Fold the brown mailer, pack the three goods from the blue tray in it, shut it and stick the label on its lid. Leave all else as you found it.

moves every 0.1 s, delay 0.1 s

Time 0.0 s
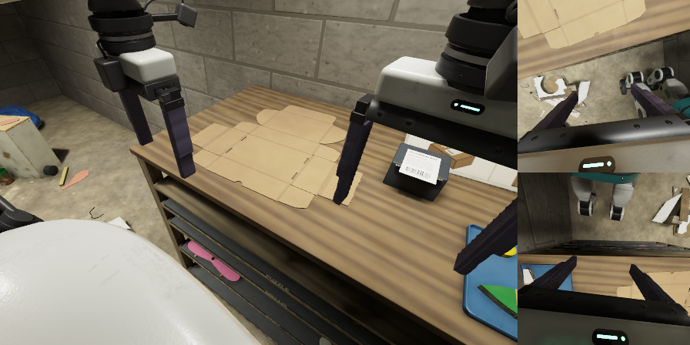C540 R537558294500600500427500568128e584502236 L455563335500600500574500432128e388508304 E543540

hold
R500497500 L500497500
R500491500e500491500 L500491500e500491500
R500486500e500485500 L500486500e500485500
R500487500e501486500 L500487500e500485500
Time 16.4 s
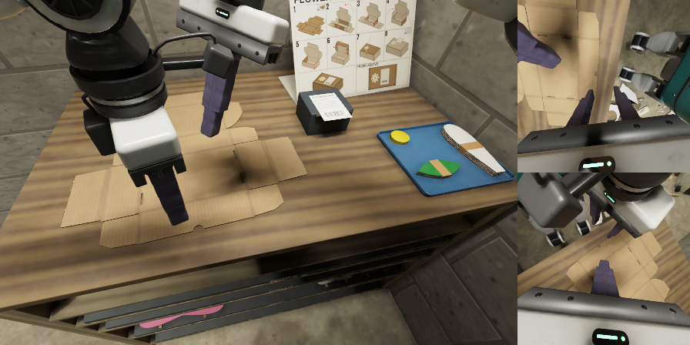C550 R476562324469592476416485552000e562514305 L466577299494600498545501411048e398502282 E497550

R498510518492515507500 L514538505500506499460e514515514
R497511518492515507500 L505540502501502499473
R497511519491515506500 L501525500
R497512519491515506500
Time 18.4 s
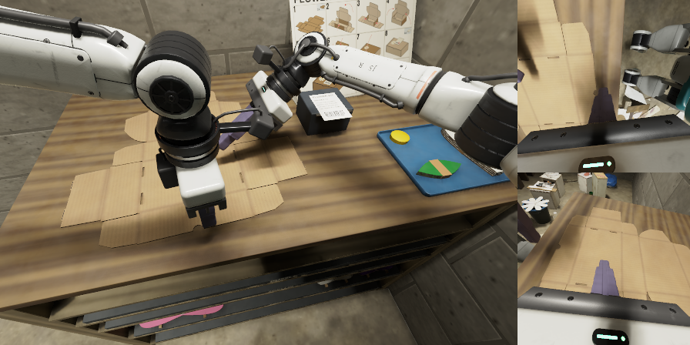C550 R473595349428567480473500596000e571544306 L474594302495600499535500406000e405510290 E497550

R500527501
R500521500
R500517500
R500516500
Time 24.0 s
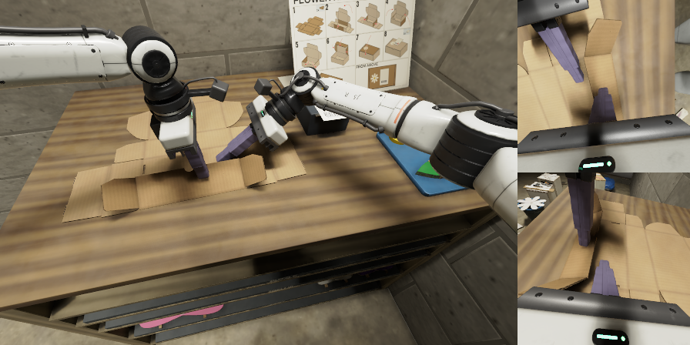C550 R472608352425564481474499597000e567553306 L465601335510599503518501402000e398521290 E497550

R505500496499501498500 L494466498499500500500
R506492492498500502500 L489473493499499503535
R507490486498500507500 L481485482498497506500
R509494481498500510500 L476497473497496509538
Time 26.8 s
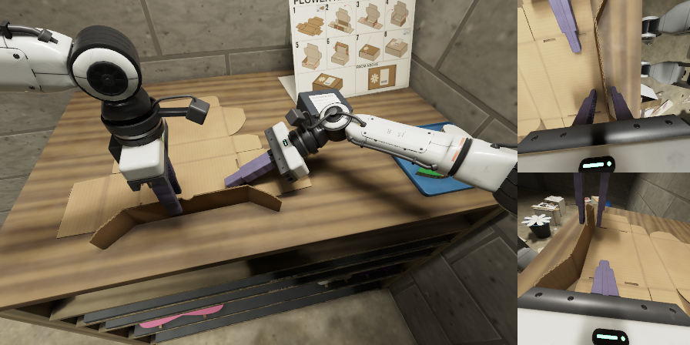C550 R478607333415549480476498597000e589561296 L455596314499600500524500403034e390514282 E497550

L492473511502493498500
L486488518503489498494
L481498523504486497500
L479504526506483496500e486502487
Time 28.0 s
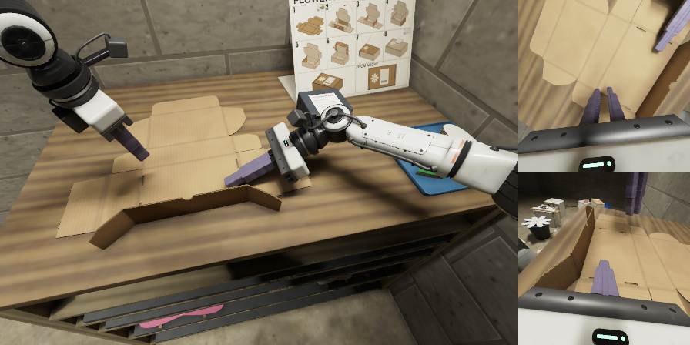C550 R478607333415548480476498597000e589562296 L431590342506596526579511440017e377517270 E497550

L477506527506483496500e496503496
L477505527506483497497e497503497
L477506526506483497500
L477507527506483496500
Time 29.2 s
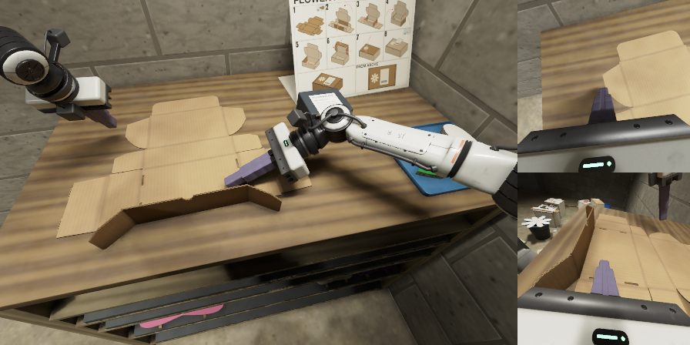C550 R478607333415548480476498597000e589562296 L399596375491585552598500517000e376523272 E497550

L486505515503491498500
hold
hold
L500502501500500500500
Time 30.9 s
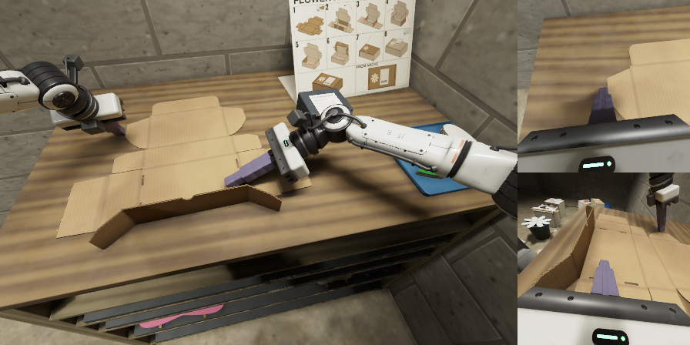C550 R478607333415548480476498597000e589562296 L398608380486583554596497528000e381530278 E497550

L507492503503501485500e488501487
L507489502504501483500e487502486
L505488503504500483500e487504484
L505490504504500482500e489507487
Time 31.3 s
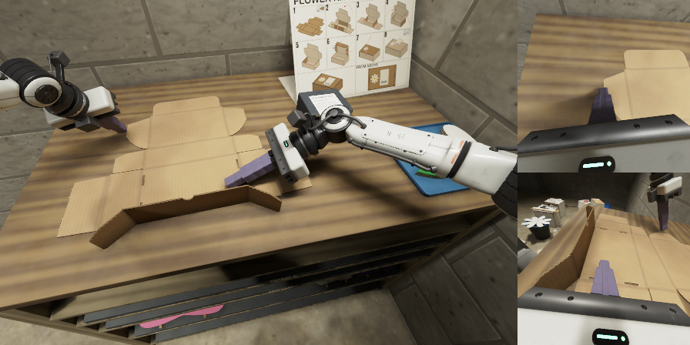C550 R478607333415548480476498597000e589562296 L400605381501582558594480527000e377531274 E497550

R504527497499499493500 L506492503504500483500e490507487
L509492503504500484500
L513491505504500485500
L518493507502500489500
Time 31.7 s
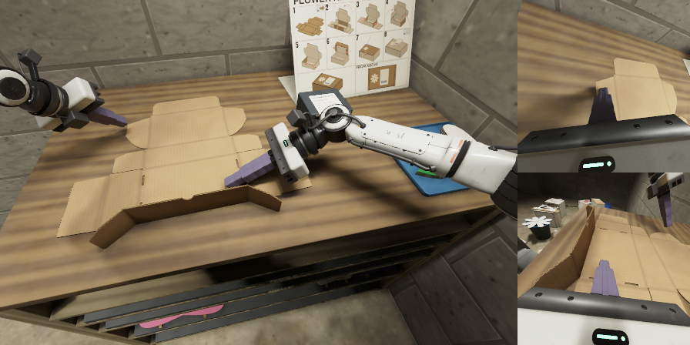C550 R478607333415548480476498597000e589562296 L404600381521575563585454525000e372534268 E497550

L523496508
L527500509499500504500
R505527497 L527506508497500510500
L524510507496500514500e521486524
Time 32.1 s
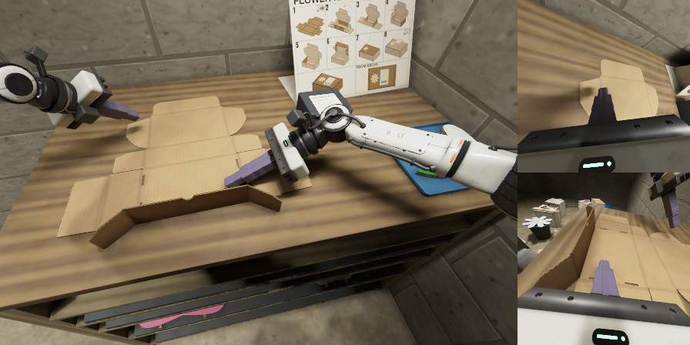C550 R478607333415548480476498597000e589562296 L414597384526572564582448525000e375534271 E497550

L518512506496500516500e523486524
L509504504496500516500e520485518
L500494502496500515516e517484514
L491483499497500514500
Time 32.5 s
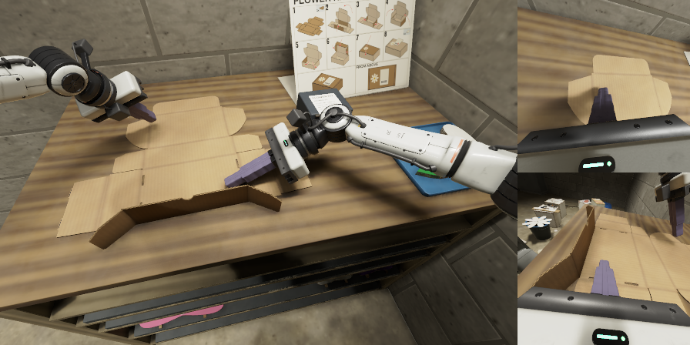C550 R478607333415548480476498597000e589562296 L421600386509580560591470527000e384528280 E497550

L485478497498501514540
L481483495499503515540
L481491494500503515528
L487498496501502510500
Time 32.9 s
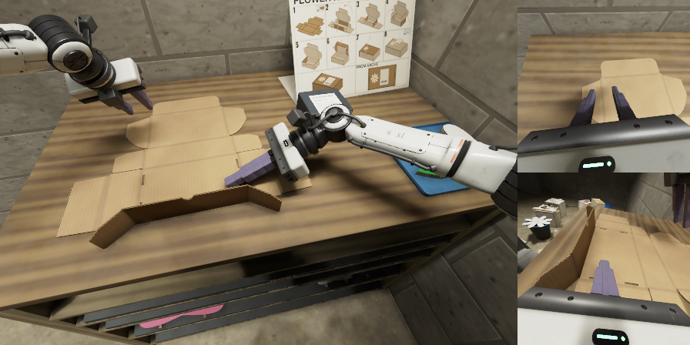C550 R478607333415548480476498597000e589562296 L416591384492581558596492525048e386521281 E497550

L496501500
hold
hold
hold
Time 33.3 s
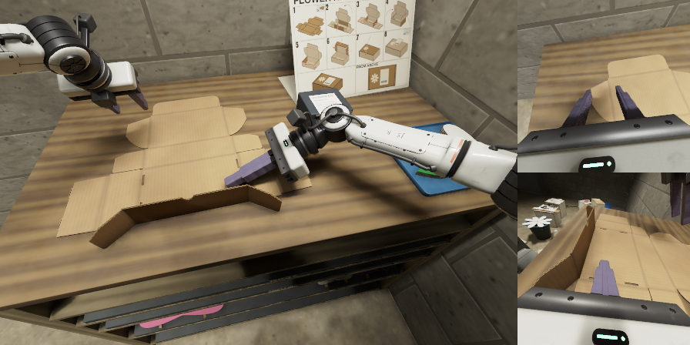C550 R478607333415548480476498597000e589561296 L413590382486579559597500523057e385519280 E497550

hold
L500503503
L500505503
L500505503499500500500
hold
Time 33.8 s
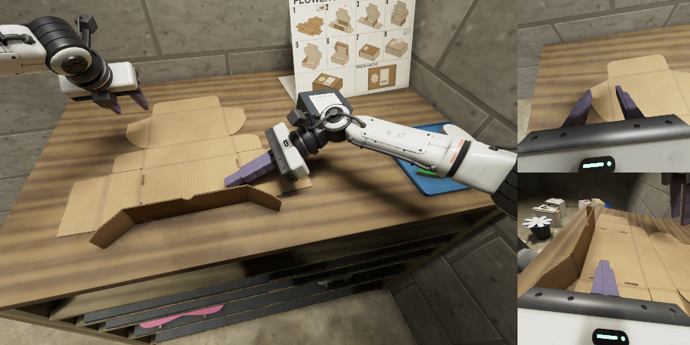C550 R478607333415548480476498597000e589561296 L413590383486580559597500523057e385520280 E497550

hold
hold
L483508500498498498460
L467514499496496496460e490505492
L464518498496497497460e490505491
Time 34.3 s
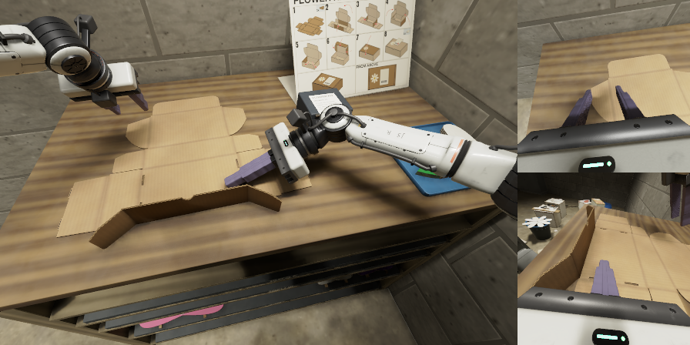C550 R478607333415548480476498597000e589561296 L410591383486581558597499525057e384520280 E497550

L471519497498499499500
L480521497499499500460
L486523499500500500474
L493523501500500500500
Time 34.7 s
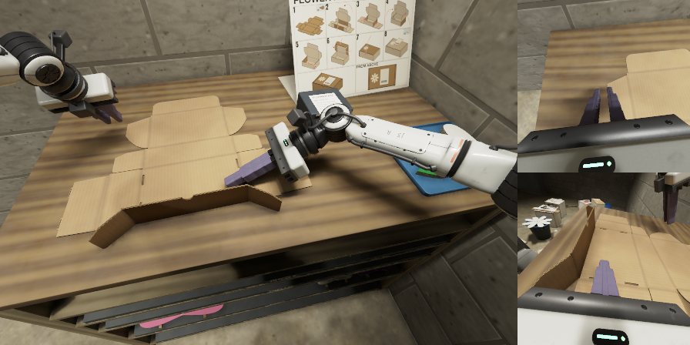C550 R478607333415548480476498597000e589561296 L397599381487583554596497528017e381524277 E497550

L499523501
L502519502
L501514502
L503508502
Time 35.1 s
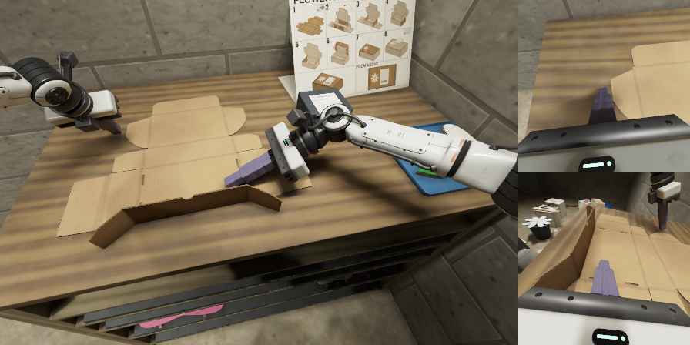C550 R478607333415548480476498597000e589561296 L396608380487583555596497527000e381528277 E497550

L506504503
L510504504
L511504504
L508504504
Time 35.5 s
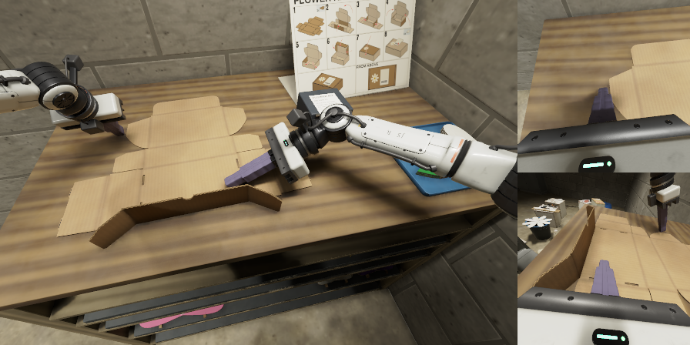C550 R478607333415548480476498597000e589561296 L398609381486583555596498528000e382528279 E497550

L505504503
R505527498
hold
hold
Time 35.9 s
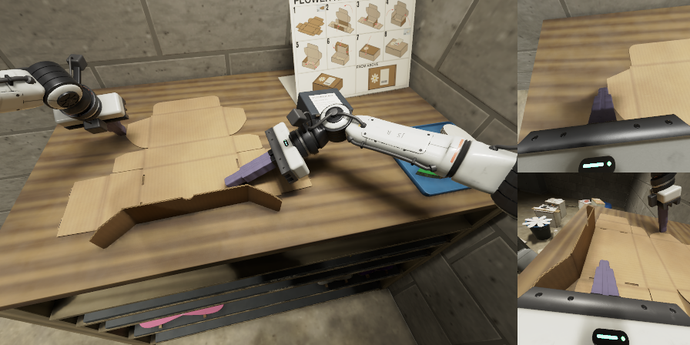C550 R478607333415548480476498597000e589561296 L398609381486583554596498528000e382528279 E497550

L507503503
L508502504500501497500
L509498504502501491500e495498495
L508493502503501485500
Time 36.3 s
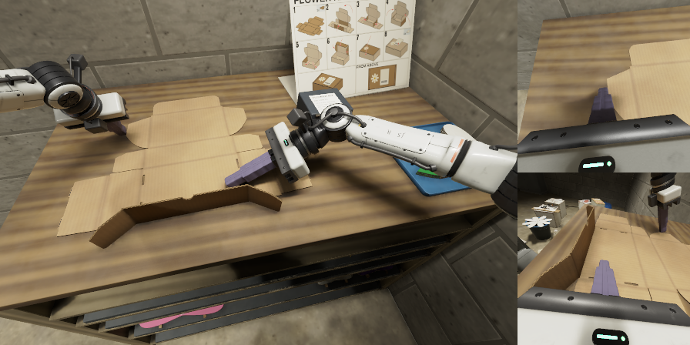C550 R478607333415548480476498597000e589561296 L399609381486583554596498528000e382528279 E497550

L509490502504501482500
L510490502504501481500
L512490502504501482500
L514490503504501482500
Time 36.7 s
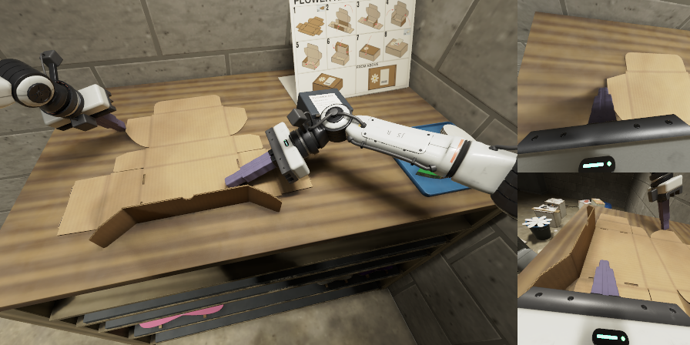C550 R478607333415548480476498597000e589562296 L400605382505580559592474527000e377530273 E497550

L517491503504501482500
L520492504503501484500
L526494505502502489500
L530498506500502494500
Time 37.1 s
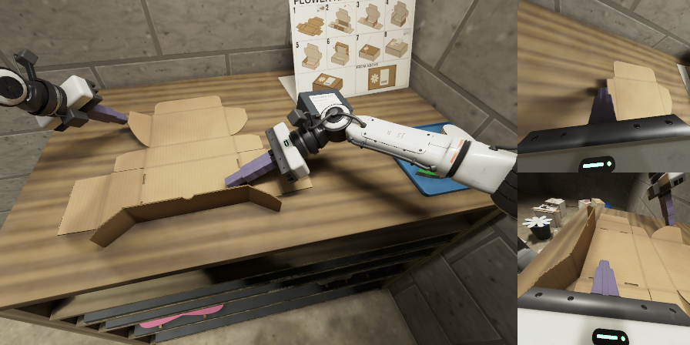C550 R478607333415548480476498597000e589562296 L404599383524572565583450525000e373534269 E497550

L533506507497501502500e513490516
L532514506495501510500
R504527498 L527522505494501515500
R503527498 L517527503493501517500
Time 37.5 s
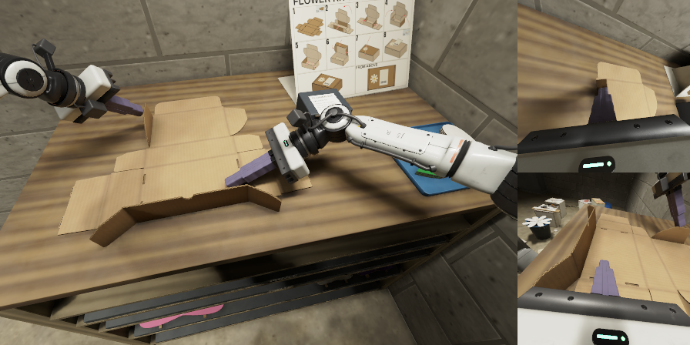C550 R478607333415549480476498597000e589562297 L417595387524572565584451524000e377530274 E497550

L504520500492500518500
L500496502495500516516
L493482499497501515500
L487477497498502514540
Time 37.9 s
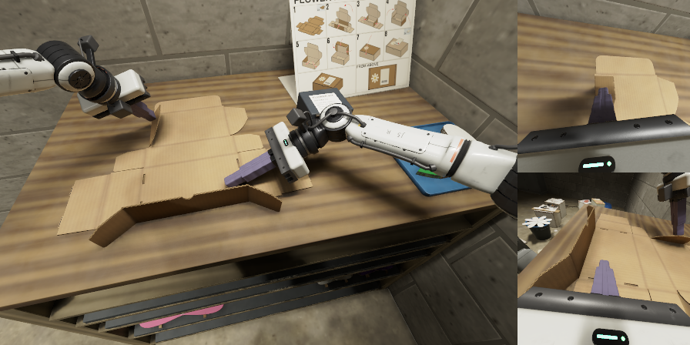C550 R478607333415548480476498597000e589561296 L421599386504581559593476527000e386525282 E497550

L483482495500503515540e502481497
L483490494501503515531
R505527497 L489496497500501509500
L495500501
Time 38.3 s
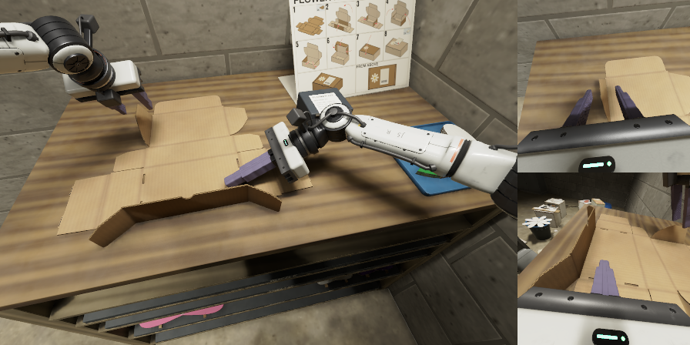C550 R478607333415548480476498597000e589561296 L414590384488580559597497524058e387517281 E497550

hold
hold
hold
L500512506500501500500
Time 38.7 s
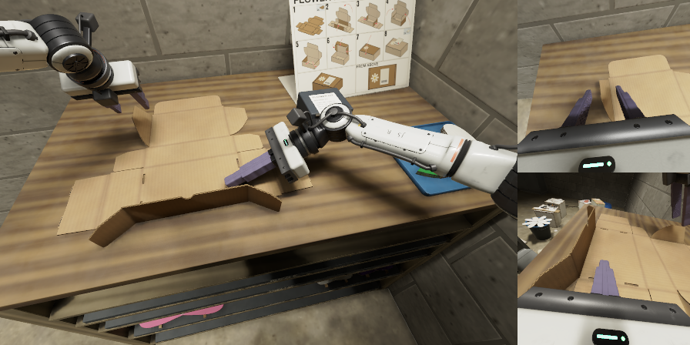C550 R478607333415548480476498597000e589561296 L413590383486580559597500524058e387517281 E497550

L500521510501501500495
L501524512501501500500
L503521511501501501472
L507519509
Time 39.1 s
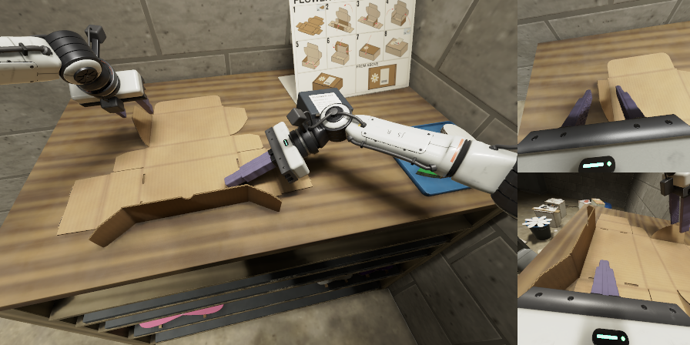C550 R478607333415548480476498597000e589561296 L413596386486579560597500523058e389520284 E497550

L508517508500500500500
L506511505
L502506503
hold
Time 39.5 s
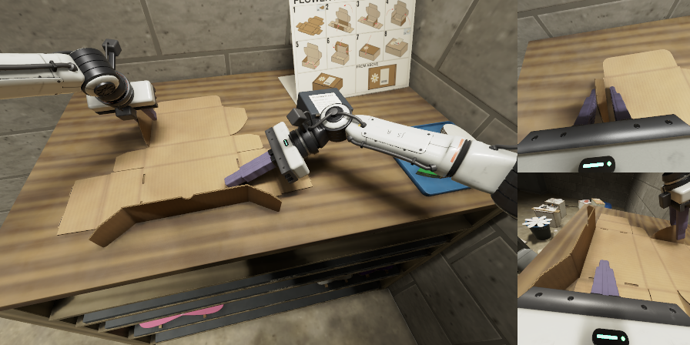C550 R478607333415548480476498597000e589561296 L416602389486579560598500522030e392524287 E497550

L500502502500500500470
hold
hold
L499503501
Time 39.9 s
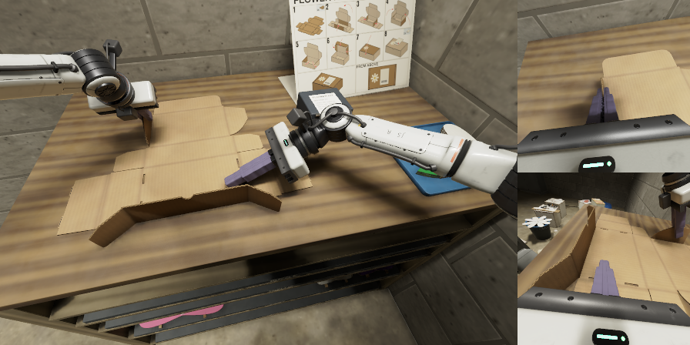C550 R478607333415548480476498597000e589561296 L416602389486578560598500522002e392524287 E497550

L499501501
R504527497 L500490497503500501500e494489493
L501476492507500502500
L503469486507500502500
L505468482506501501500
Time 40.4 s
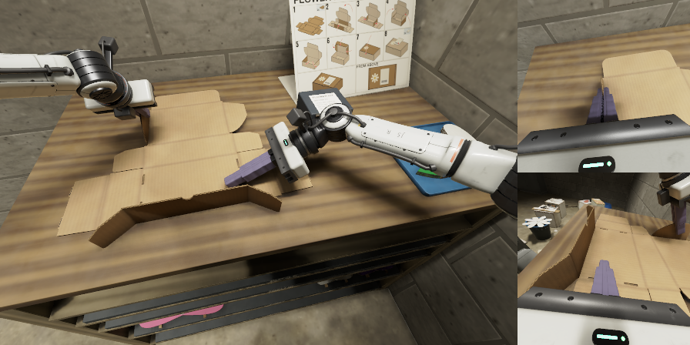C550 R478607333415548480476498597000e589561296 L416597387484573566597500523002e390521284 E497550

L509468477505502500500
L511470472503502500500e485484480
R505527496 L512474468500502500500e487483480
L513478464499502500500e487487480
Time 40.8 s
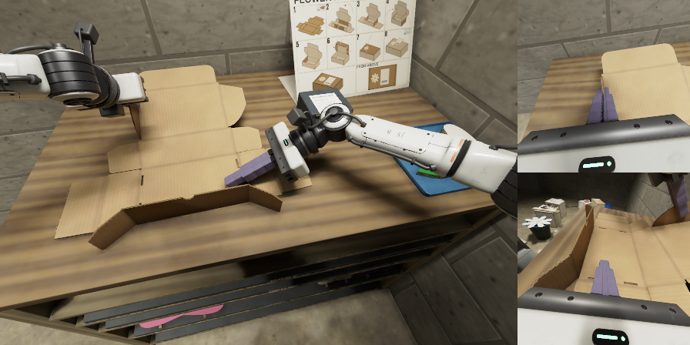C550 R478607333415548480476498597000e589561296 L418583378481563575597500524003e382516276 E497550

L514484462e487490480
L514490459495503499500e489491481
L515495457491503498500e491491483
L515501456488503498500e493491485
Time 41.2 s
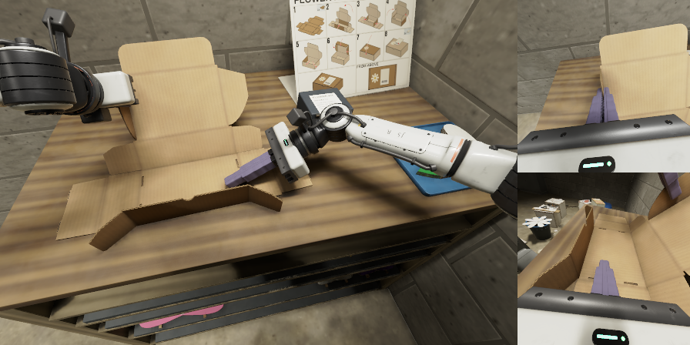C550 R478607333415548479476498597000e589561296 L421573363481560577597499524003e377512268 E497550

L515508455486503498500e494493487
L515515453484502497500e496495489
L514523454481502495500e496497491
L512526460481502495527
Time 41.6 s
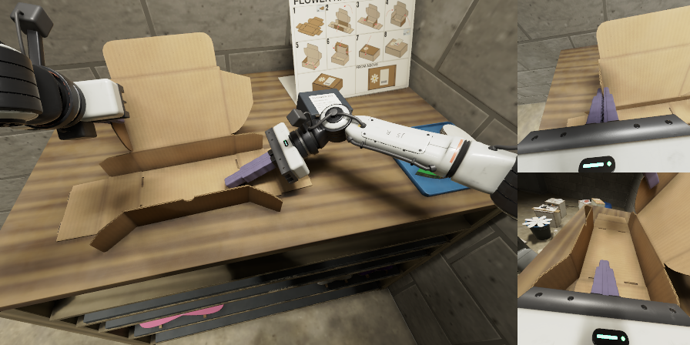C550 R478607333415548480476498597000e589562296 L426572345482569571597500524002e374509262 E497550

L508518476486501496500
L505509489
hold
R504527497
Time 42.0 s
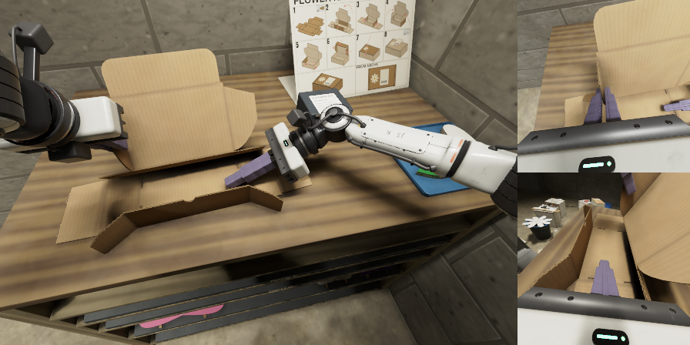C550 R478607333415548480476498597000e589562296 L429578333486579560597500523019e373509260 E497550

hold
L498502504499500499500
L488501516503499494500
L478500529507497488500
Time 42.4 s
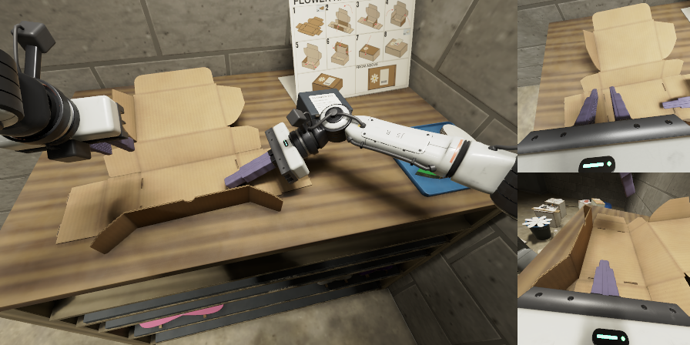C550 R478607333415548480476498597000e589562296 L429578334487581558597499523029e373509260 E497550

L474500534508496485500
L475501533507497485491
L477505528505497485500
L479510523504497484480
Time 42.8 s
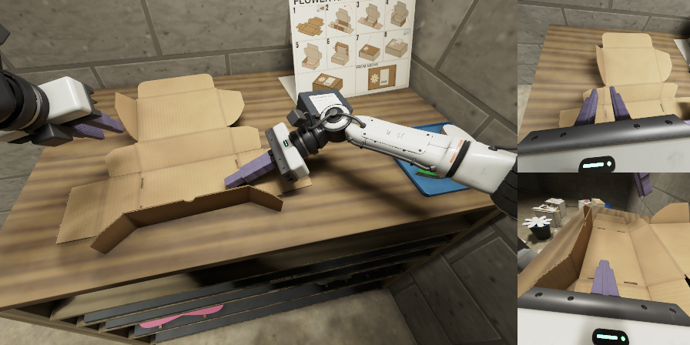C550 R478608333415548480476498597000e589562296 L419578346500575566594477526029e365519250 E497550

L481514518502497483500
L482517514500497483491
L485519514499497483500
L487520516498497483500
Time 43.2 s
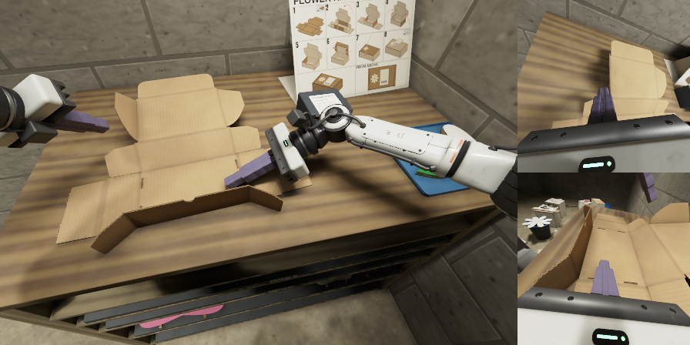C550 R478608333415548480476498597000e589562296 L410583354516571569583453529000e362526244 E497550

L489520519498496483500e502504508
L492519522499496483500e503503511
L493519524499496483500
L494520524499496483500
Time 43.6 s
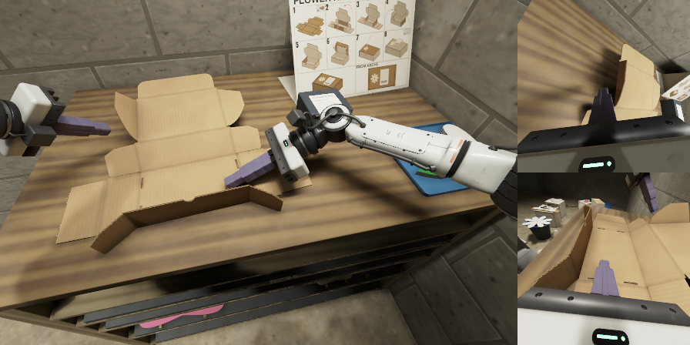C550 R478607333415548480476498597000e589562296 L405591362531566569567434534000e362528247 E497550

L498520523499496483500
L503521522498496483500
L511524520497497483500
L517525516497497484500
